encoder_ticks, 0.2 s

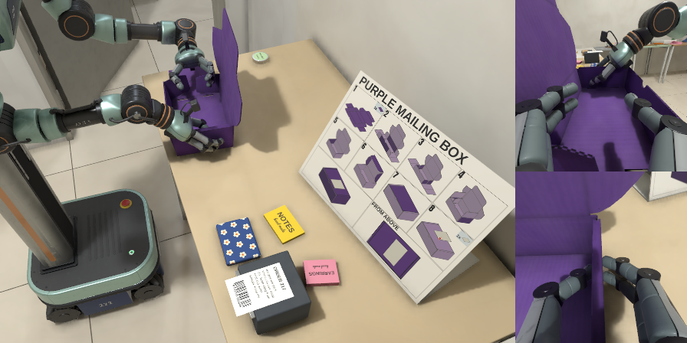R joints -17 -10 113 -12 -48 90, 498 -218 836, 74 -8 -67, -8 -100 3, 6, tips 0 -15 144, 12 8 146, -12 8 146. L joints 18 -3 60 81 -91 -18, 485 -23 889, -7 -99 -10, -99 8 -10, 63, tips 0 41 145, 12 -39 146, -12 -40 147. Torso joints 752. Base. Camera 384 -1003 1623, 18 62 -76, 96 -29 -1
1855,1936,3336,1916,1507,3076,6,0,-15,144,12,8,146,-12,8,146,2253,2012,2733,2970,1008,1848,63,0,41,145,12,-39,146,-12,-40,147,752,0,0,2048

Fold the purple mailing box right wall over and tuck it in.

1855,1936,3332,1910,1508,3076,0,0,-7,141,12,2,143,-12,2,144,2254,2012,2732,2970,1008,1847,63,0,40,145,12,-39,146,-12,-39,147,752,0,0,2048
